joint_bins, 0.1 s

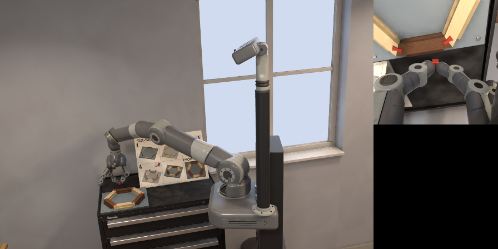R joints 21 65 -18 46 -8 79 -62, 729 -376 79, 4 -8 -100, 99 10 3, 0, tips 0 -13 176, 30 102 173, 0 10 178, -30 102 173. Torso joints 892. Base. Camera 15 1476 1007, 15 -94 -30, -99 -13 -7

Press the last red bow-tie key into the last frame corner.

123 126 131 131 127 127 125 0 128 128 128 128 128 128 128 128 128 128 128 128 128 128 128 128
